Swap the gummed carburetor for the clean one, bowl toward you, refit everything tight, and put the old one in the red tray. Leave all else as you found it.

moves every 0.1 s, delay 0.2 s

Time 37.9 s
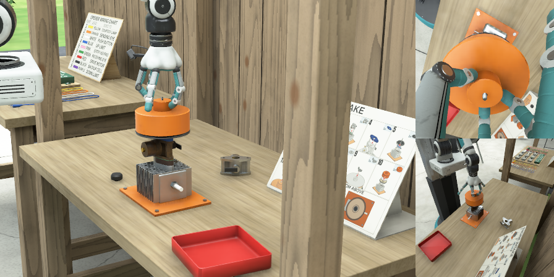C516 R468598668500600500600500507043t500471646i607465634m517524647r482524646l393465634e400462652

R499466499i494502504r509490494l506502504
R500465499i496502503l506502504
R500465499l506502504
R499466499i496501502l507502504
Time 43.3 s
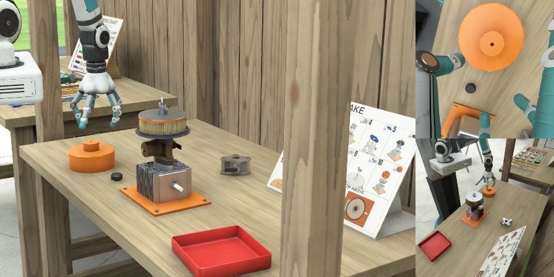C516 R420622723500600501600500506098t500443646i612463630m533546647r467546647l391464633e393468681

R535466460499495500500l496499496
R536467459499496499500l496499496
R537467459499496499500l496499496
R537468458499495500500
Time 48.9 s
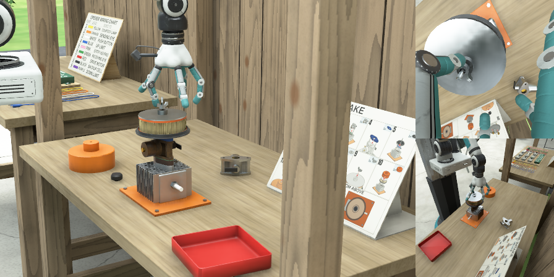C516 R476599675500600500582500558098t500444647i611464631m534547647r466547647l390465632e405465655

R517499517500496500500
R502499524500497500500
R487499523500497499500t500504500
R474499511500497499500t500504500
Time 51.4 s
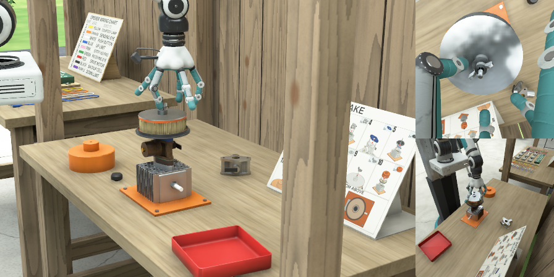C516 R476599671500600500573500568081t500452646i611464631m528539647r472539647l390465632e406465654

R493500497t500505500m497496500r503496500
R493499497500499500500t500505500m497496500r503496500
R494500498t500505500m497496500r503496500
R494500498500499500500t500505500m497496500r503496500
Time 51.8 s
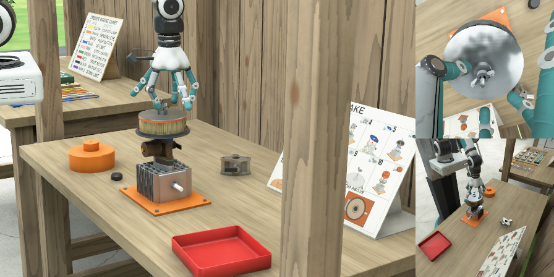C516 R472600670500600500572500569068t500459646i611464631m525534647r475534647l390465632e403464653

R494500498t500505500m497496500r503496500
R494499497500499500500t500505500m497496500r503496500
R494499497t500505500m497496500r503496500
R495500497500499500500t500505500m497496500r503496500
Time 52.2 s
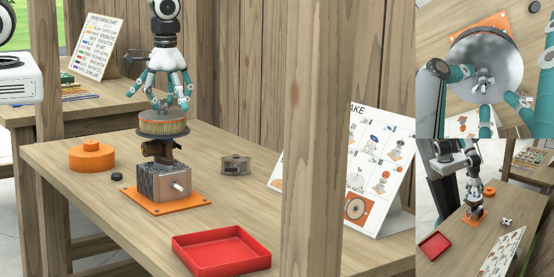C516 R470600669500600500571500570057t500464646i611464631m522530647r478530647l390465632e402463653

R495500498t500505500m497496500r503496500
R496500498500499500500t500505500m497496500r503496500
R497500498t500505500m497496500r503496500
R498499499500499500500t500505500m497496500r503496500
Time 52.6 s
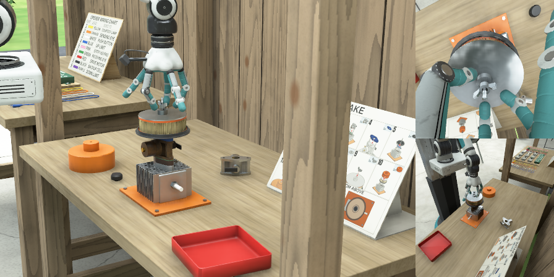C516 R468600669500600500570500571044t500471646i611464631m518525647r482525647l390465632e401463653

R498499499t500505500m497496500r503496500
R499499499500499500500t500505500m497496500r503496500
Rt500505500m497496500r503496500
R499499499501499500500t500505500m497496500r503495500
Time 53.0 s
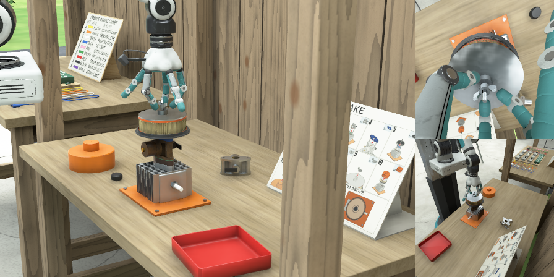C516 R468600668500600500569500572033t500477646i611464631m515521647r485521647l390465632e401463653

Rt500505500m497495500r503495500
R499499499500499500500t500505500m497495500r503495500
Rt500505500m497495500r504495500
R499500499500499500500t500505500m496495500r504495500
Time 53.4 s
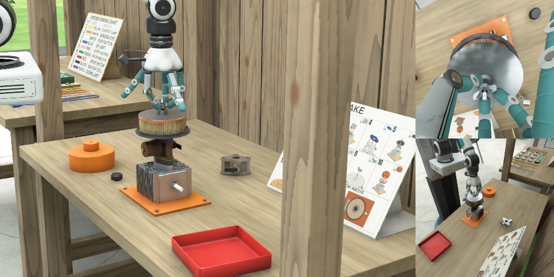C516 R468600668500600500568500573021t500483647i611464631m511516647r489515647l390465632e401463652

Rt500505500m496495499r504495499
R499499499500499500500t500500499m496495499r504495499
Rt500503498m498498498r502497498
R500500499500499500500t500506496i500500499m497496496r503495496l499499499
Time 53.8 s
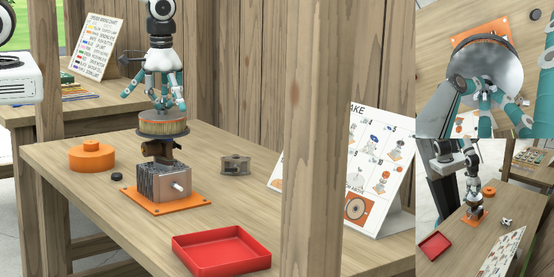C516 R468600668500600500567500574013t500486648i611464631m509512648r491512648l390465632e401463652

Rt500509496i496501503m497495496r504495496l503501503
R499499499i493502505l506502505
R499499499500495500500i494502505l508502506
R499498499500477500500i497501502l507502505
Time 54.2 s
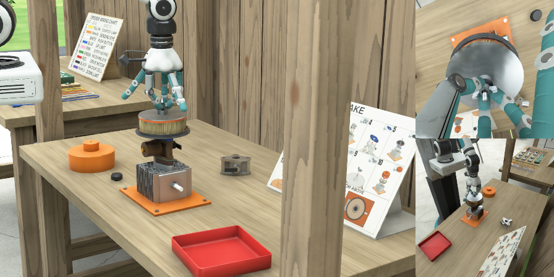C516 R468600668499600500566500575011t500487647i604466637m508511646r492511647l392465634e401463653

R499498499500458500500t500507496i499500501l506502505
R499498499501450500500l506502504
R499498499501450500500i497501502l506502504
R499496499500466499500i498501501l503501502
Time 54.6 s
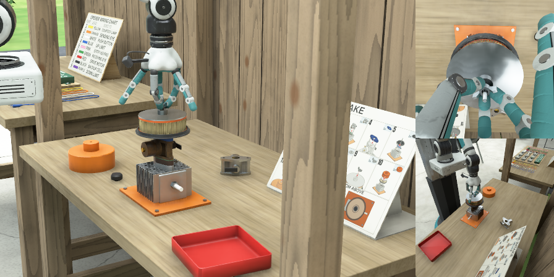C516 R468600668499600500518500598011t500487647i601467639m509511646r492511647l400468640e401463652

R499495499l503501502
R499494499500498500500i498501501
R499494499i496501502
R500494499
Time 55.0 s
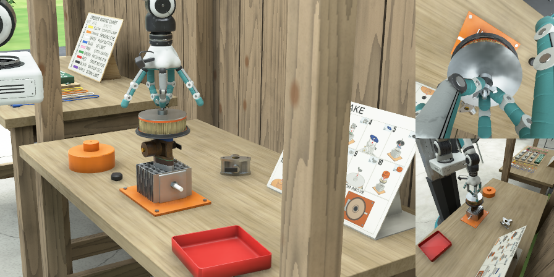C516 R468599668500600500488500599011t500487646i598468641m509511646r492511647l404469642e400462652

R500494499i496501502
R499495499i496501502
hold
Ri497501502
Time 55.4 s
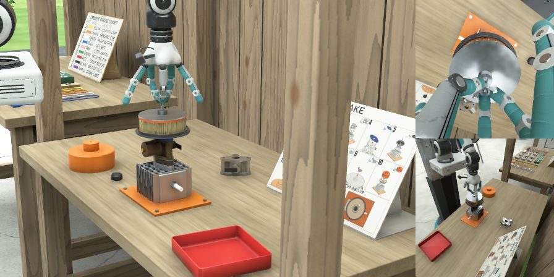C516 R468596668500600500488500599011t500487646i593469643m509511646r492511647l405469643e398462652

hold
hold
R499491499
R500480498i501500499
R502472495500501500500
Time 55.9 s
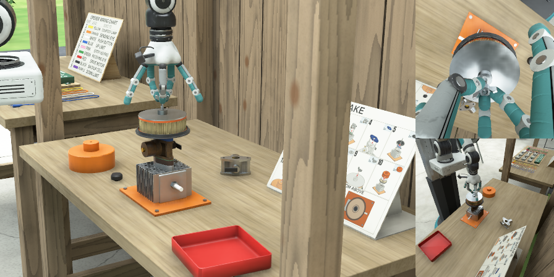C516 R468596668499600500488500599011t500487646i591470645m509512647r492511647l405469643e398462652

R505472489500502500500
R513489476500504500500i499501500
R521512462500506500500
R525529456500507500500
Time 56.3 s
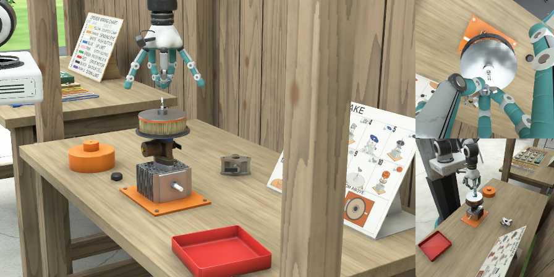C516 R470585665500600500490500600011t500487646i591470644m509512647r492511647l405469643e392459650

R524538457500507500500
R521543461500507500500
R518546465499506499500
R516549468499506499500
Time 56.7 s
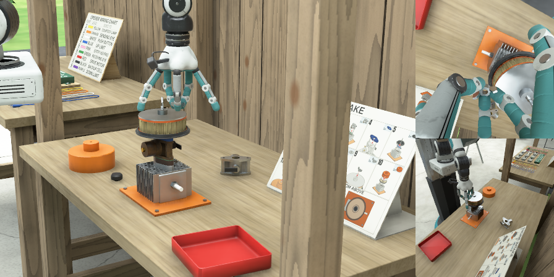C516 R481601645499600501502499600011t500487646i590471645m509512647r492511647l405469643e410467644

R515552471500507499500
R513554475500507499500
R511556479499507499500
R508555484499507499500
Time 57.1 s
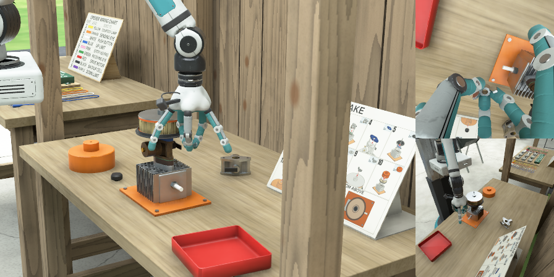C516 R488624632499600501512499599011t500487646i590471645m509512647r492511647l405469643e428480638

R506552489499506499500
R503546493499505499500
R501540496500505499500
R500534498500504499500
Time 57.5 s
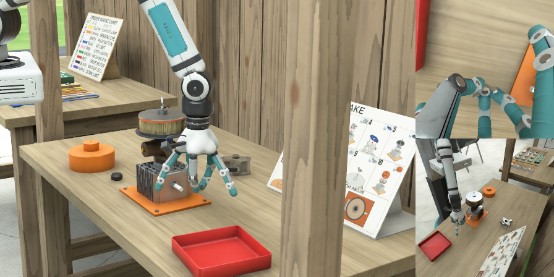C516 R491645627499600500520500598011t500487646i590471645m509512647r492511647l405469643e439493634

R499528499
R499521500
R499515500i499500501r505496497
R499508500
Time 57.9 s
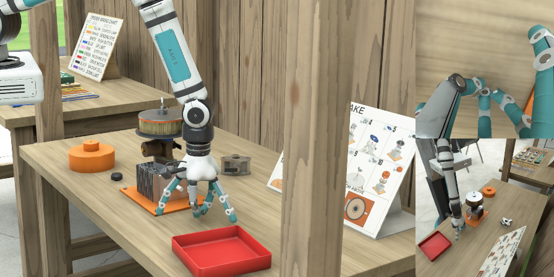C516 R492661626499600500525500597011t500487646i590471645m509512647r492511647l405469643e446507633

hold
hold
hold
hold
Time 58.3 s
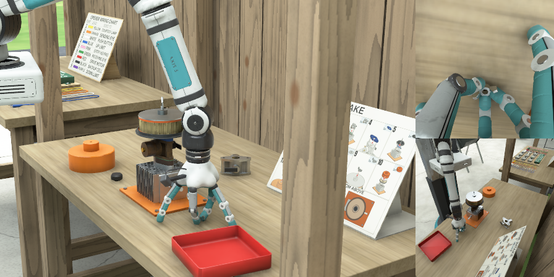C516 R492663626500600500525500597011t500487646i589471646m509512647r492511647l405469643e447509632

hold
R499499501
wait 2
R499499500500501500500t500506497m497495498r503496497
Rt500502499m499498499r501498499
R499498500500501500500t500499500m500500499r500501500
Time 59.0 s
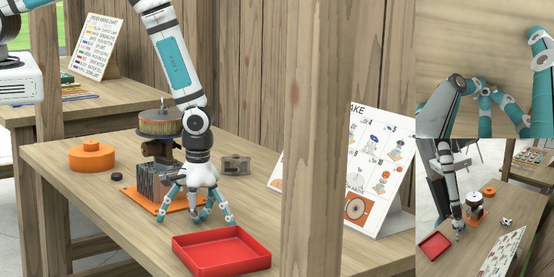C516 R492663626500600500525500597011t500487646i589471646m509512647r492511647l405469643e447508633

Rm500501500
R499498500500501500500t500499500m501501500r500501500
R500497500r499501500
R500495500t500498500m502502500r498502500
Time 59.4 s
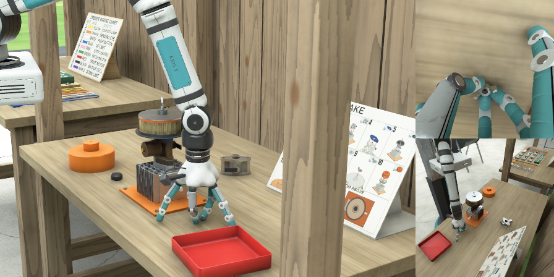C516 R491662626500600500526500597014t500486647i589471646m509512647r492512647l405469643e447508633

R499492500t500494500i506498497m503505500r496505500l496499497
R499487500t500491500i513496492m505507500r495507500l490497493
R499483500t500489500i513496492m506509500r494508500l487496490
R499478500500501500500t500489500i513496491m507510500r493509500l489496491
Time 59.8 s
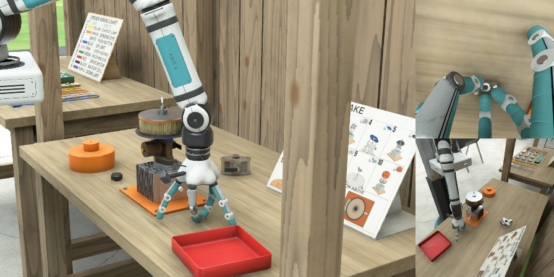C516 R492660626500600500527500596021t500482647i592470644m512515647r489515647l404469642e446505633

R499472500t500488500i511496491m507510500r493510500l491497492
R499466500500502500500t500488500i509497493m507510500r492510500l494498495
R498462501500503500500t500488500i507498495m507510500r492510500
R499458502500503500500t500489500m507510500r493510500l498499498
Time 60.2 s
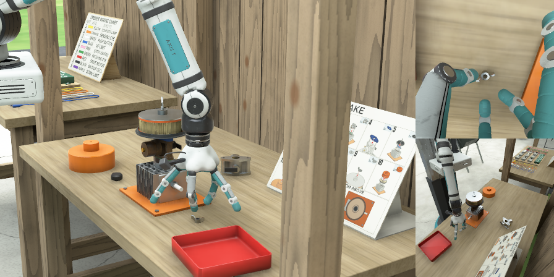C516 R491649626500600500528500596048t500468647i607465634m519526647r482526647l391465632e441496634

R498456502500503500500t500489500i502499498m507510500r493510500
R497455503500503501500t500489500m507510500r493510500
R497454505500503501500t500489500m507510500r493510500
R496454507501504500500t500489500m507510500r493510500l499500500
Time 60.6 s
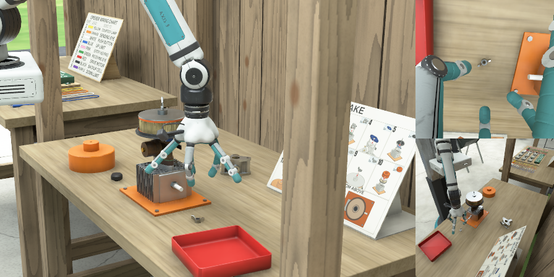C516 R491631627500600500533500594077t500453647i612464630m527538647r473537647l388463629e431483636

R494455507501504500500t500489500m507510500r493510500
R493456509500504501500t500489500m507510500r493509500
R493456512500503501500t500489500m507510500r493509500
R491458515500503500500t500488500m507509500r493509500
